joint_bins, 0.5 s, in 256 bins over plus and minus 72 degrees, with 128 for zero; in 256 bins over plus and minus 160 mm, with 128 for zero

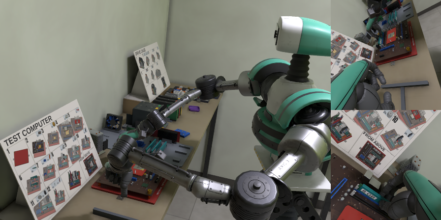R joints 70 41 -88 95 30 -70 82, 567 -166 883, 5 -5 -100, 96 -26 7, 1, tips 15 39 124, 24 55 126, 7 55 126, -10 42 56, -22 38 54. L joints 60 47 -54 81 98 -75 -56, 526 194 967, 0 0 -100, -18 98 0, 8, tips 18 -30 107, 18 -64 108, 7 -44 74, -10 -41 66, -22 -39 60. Torso joints 319. Base. Camera 434 1057 1565, -1 -94 -35, -99 -3 10

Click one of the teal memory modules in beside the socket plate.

128 128 128 128 128 128 128 29 127 113 131 128 137 129 129 136 130 128 128 128 128 128 128 128 128 128 128 128 128 128 21 128 128 128 128 128 128 128 128 128 128 128 128 128 128 128 128 128 128 128
